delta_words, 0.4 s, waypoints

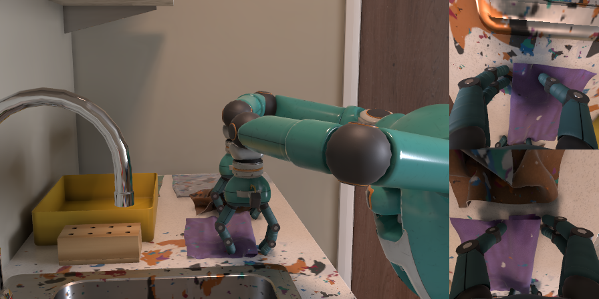R 31 395 1284, 1 100 -1, 99 -1 12, 58, tips 0 -38 145, 12 37 147, -12 37 147. L 43 395 1054, 0 100 1, -99 0 -10, 48, tips 0 33 145, 12 -32 147, -12 -32 147. Base. Camera 412, 0 18 98, 100 1 0

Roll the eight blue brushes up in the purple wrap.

R down 3 tipaway 0 close 14t500510498i500493499m500492499 L down 3 tipright 1 close 13t500492499i500507499m500507499 B500500500
